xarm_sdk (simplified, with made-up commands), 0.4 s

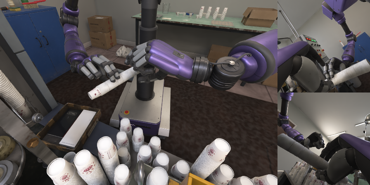R 489 -104 771, 47 81 -34, 22 26 94, 46, tips 26 46 217, 41 118 219, 11 118 219, -18 74 98, -39 73 89. L 496 18 857, -14 -75 -64, 12 63 -76, 46, tips 27 -32 217, 26 -131 219, 11 -76 130, -17 -70 116, -37 -68 104. Camera 977 127 1154, -74 -15 -66, -20 98 1
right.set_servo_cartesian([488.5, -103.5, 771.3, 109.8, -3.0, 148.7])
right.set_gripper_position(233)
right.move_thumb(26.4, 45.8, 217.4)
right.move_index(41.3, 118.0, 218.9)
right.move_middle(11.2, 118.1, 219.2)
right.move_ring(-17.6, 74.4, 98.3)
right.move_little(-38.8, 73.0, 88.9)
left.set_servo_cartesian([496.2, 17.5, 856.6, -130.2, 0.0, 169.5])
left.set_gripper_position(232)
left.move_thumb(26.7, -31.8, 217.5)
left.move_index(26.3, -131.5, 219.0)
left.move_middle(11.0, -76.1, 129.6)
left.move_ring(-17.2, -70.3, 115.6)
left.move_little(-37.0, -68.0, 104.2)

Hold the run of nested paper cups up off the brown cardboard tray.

right.set_servo_cartesian([419.8, -49.5, 798.4, 104.5, -0.9, 165.9])
right.set_gripper_position(159)
right.move_thumb(27.5, 52.7, 215.8)
right.move_index(40.5, 115.2, 218.6)
right.move_middle(11.1, 114.5, 218.2)
right.move_ring(-18.0, 74.9, 98.1)
right.move_little(-37.7, 72.4, 88.9)
left.set_servo_cartesian([495.9, 17.6, 856.5, -130.1, 0.0, 169.4])
left.set_gripper_position(230)
left.move_thumb(26.5, -32.0, 218.3)
left.move_index(26.3, -131.8, 218.9)
left.move_middle(11.0, -76.1, 129.7)
left.move_ring(-17.4, -70.7, 115.2)
left.move_little(-36.5, -68.0, 104.2)
